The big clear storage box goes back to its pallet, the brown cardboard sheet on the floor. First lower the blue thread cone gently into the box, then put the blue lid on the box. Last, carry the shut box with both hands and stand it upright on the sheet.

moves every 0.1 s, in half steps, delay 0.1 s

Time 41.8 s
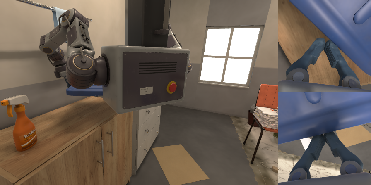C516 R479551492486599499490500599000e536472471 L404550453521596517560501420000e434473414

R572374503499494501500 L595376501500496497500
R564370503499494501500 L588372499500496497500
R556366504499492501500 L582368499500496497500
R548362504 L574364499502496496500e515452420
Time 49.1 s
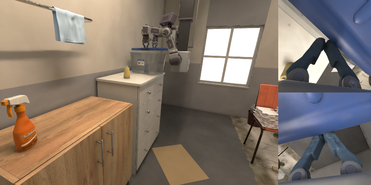C516 R549493734491599491426500567000e614454717 L519493655505596526598500479000e564456606

R483500483 L492500500
R469502477499498501500 L479500492503498500500
R456502468499496501500 L465502484
R453502468e455512493 L462502483
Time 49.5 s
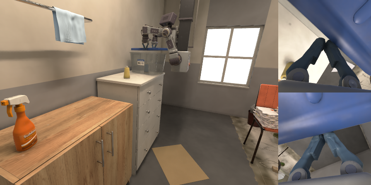C516 R547493732491599491426500567000e613454717 L517493654505596526598500479000e563456606

R464502474 L473502489
L486500497503498500500
hold
hold
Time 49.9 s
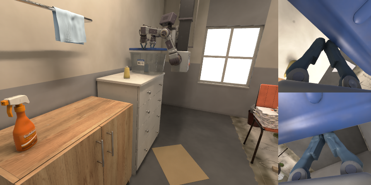C516 R541494730491599491425499566000e607456716 L513494651505596526598500480000e559457604

hold
R495508491500500497500 L495514510503500497500
R492516491502500496500 L491530511504502496500
R492526491502502496500 L490542512
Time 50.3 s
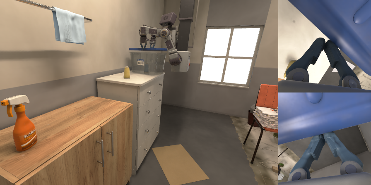C516 R541494730491599491425499567000e607456716 L513494651505596527598500480000e559457604

R495530491 L497540511504502496500
R506524492 L507530510
R514516492 L517518509503500500500
R512514492497498503500 L517510509503500503500
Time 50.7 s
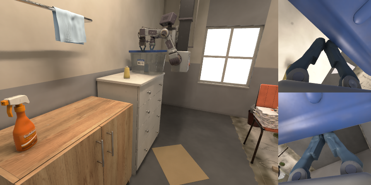C516 R541499730493599492426500567000e606456717 L512500651508596528598498479000e559458607

R506518492497498506500 L511508509501500507500
R500520492497498506500 L505508509
R497518491497498506500 L503510509500500506500
R497512491
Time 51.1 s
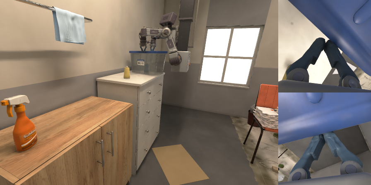C516 R542501730490599492426499567000e609456720 L513502651505596528598501479000e563456611

hold
L503502509
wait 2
R501500499499498499500 L499498499501498499500
R503496506497496497500 L495494489500498497500
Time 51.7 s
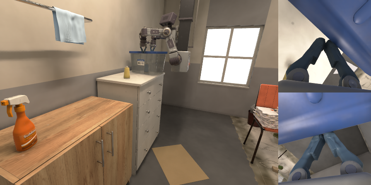C516 R542502730489599491426498567000e610456722 L513502651504596527598502479000e564456612

R503484506 L495480489
R501470504 L496466490499498499500
R500458500 L500458497
R497456497 L504456504
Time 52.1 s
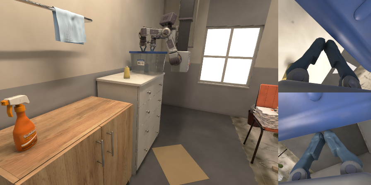C516 R542500730491599490425500566000e609456721 L512500650505596527598501480000e562456609

R483470483 L517472517
R473490468 L527490532
R474512470 L526512530
R484526480 L518526519
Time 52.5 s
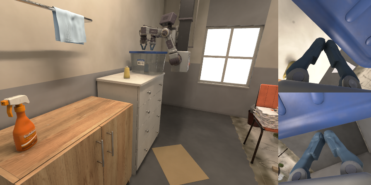C516 R540495728491599490425500566000e607456717 L514495652505596527598501481000e561457606

R492528491 L507528507
R497526497 L503524503
R499522499 L501520501
R500518500 L500518500
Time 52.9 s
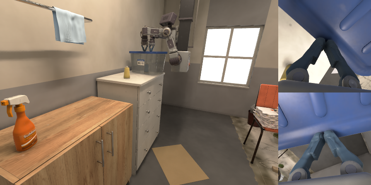C516 R538499726491599490425500566000e606456718 L516499654505596527598501481000e564456610

R500514500
R500510500
L500508500
hold
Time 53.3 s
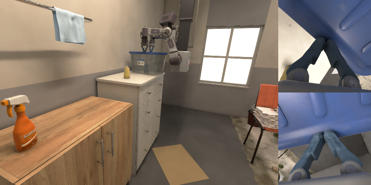C516 R538500726491599490425500566000e606456719 L516500654505596527598501481000e565455611

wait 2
R506490500 L497492503499504499500
R513476496 L493478504497510500500
R527472494 L479474509494522503500
R539478488 L464478512491534505500
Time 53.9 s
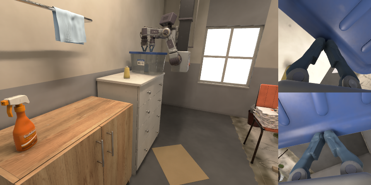C516 R539499725491599490425500566000e607456719 L516499655506596526597500478000e563456610

R547490486 L453490514490544507500
R551498484 L449496516490548507500
R553500483e536494518 L446500516490550507500
R553502483e528500526 L447502514489548505500
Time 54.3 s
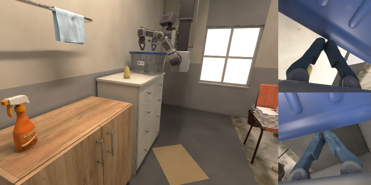C516 R546497723490599490425499566000e613454719 L509497657508598519590501456000e551462608

R549514484499500499500e523506542 L453516511490544504500e454544533
R540532487497500500500 L461532512494536503500e471532530
R526562492496500501500 L476562509500524500500
R512584492491500505500 L488584508504514496500
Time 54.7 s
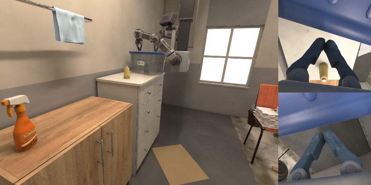C516 R553500721490599489425500566000e618455725 L502499659510599512578500437000e542470612

R497590489483500514500e509562623 L503592511516506488500
R488582481475500521500e509578626 L514582517523502481500
R482564478473500523500e507576609 L519564520527500477500e494506494
R479546475475500523500 L522548523523500478500
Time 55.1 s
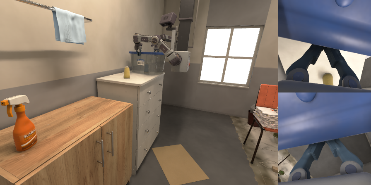C516 R553513719484597481425500566000e620462742 L502513661516597519575500434000e541472614

R477530475483500517500 L522532523516500485500
R478514477 L521516522
R483490483 L514490517e511490497
R490466490 L508464512e505492485
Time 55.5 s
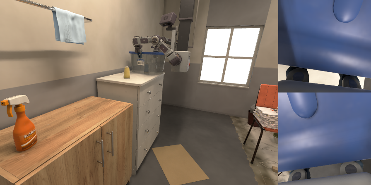C516 R550518716476593472425500566000e620470752 L505518665524593527575500434000e540472614

R492446491 L505444509e498496477
R492436494 L505436509503500500500e495500480
R492450494 L505450509
hold
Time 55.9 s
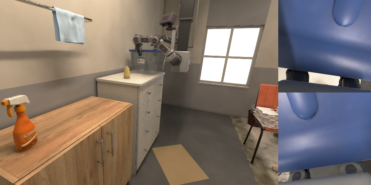C516 R550511716476593472425500566000e620468749 L505511664524593527575499434000e540472612

hold
R493492493
hold
R493494493
hold
B497501497
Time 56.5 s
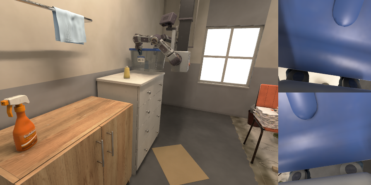C516 R550509715476593473425500566000e620466747 L506509664524593527576500435000e540472610

B490504492
B482509485
B475513479
L507496507 B469517473
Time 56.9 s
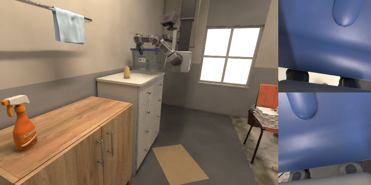C516 R556509714475593473427500568000e624466745 L509509664525593527574500432000e542472609

B462520467
B456523462
B450526457
B446529453
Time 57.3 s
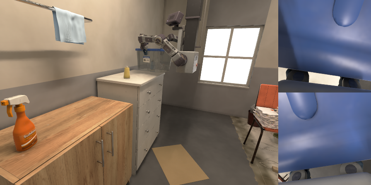C516 R573509705473593476434500575000e643466731 L523509660527593524567500426000e549472603

B442531450
B439533447
B437535445
B435536443
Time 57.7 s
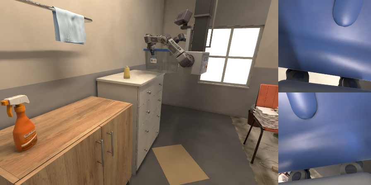C516 R599509690470593480445500584000e671466706 L542509652530593520555500417000e559472593

B434537442
B433537442
B434536442
B436535444
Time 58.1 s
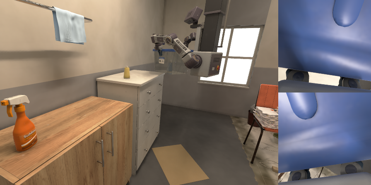C516 R624509667467593485460500592000e697466672 L562509640533593514541500409000e569472579

B438534446
B441532448
B444530451
B449527455
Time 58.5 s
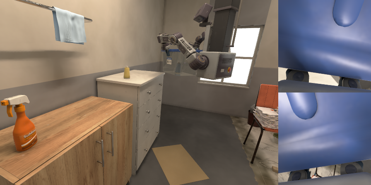C516 R644509643465593490475500597000e718466636 L578509626535593509526500404000e576472564

B454525460
B460521465
B466518471
B472514477
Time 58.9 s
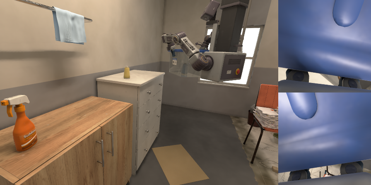C516 R656509624464593494485500599000e729466607 L589509614536593505516500401000e580472552

B479510482
B487506488
B494503495
hold
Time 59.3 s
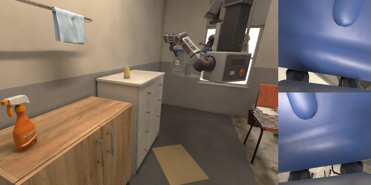C516 R660509616464593496490500600000e733466593 L593509609536593504511500401000e581472547

L510494505
hold
hold
hold
hold
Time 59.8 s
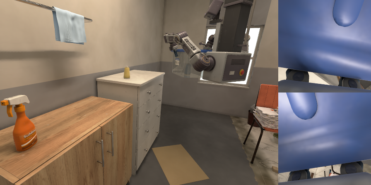C516 R660509616464593496490500599000e733466593 L593509609536593504511500401000e581472546

R490498501 L511498503
R489504500e499510501 L511504503e503508500
R489512500e499518501 L511512503e501516499
R490522498e499528501 L511522503e500528500
R490530498e499538501 L511532503e501536499
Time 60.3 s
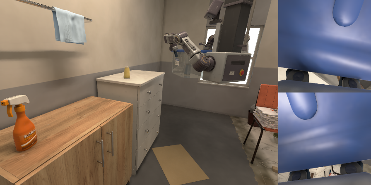C516 R660510616464593496490500599000e733467593 L593510609536593504511500401000e581473546

R489540500e499546501 L511540503e501546499
R490548501e499554501 L511550503e503552500
R490556501e500558503 L511556503e503556500
R489564500e503562506 L511566503e506556500
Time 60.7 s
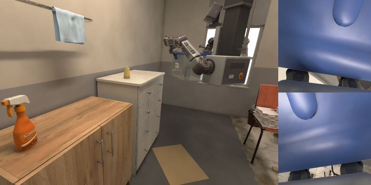C516 R660516616464593496490500599000e733474593 L593516609536593504511500401000e581479546

R489564500e500564506 L511564503e506556500
R489562500e500562506 L510562502e504558502
R489554500e499558501 L511554503e503556500
R490552501e497556500 L511552503e503556500
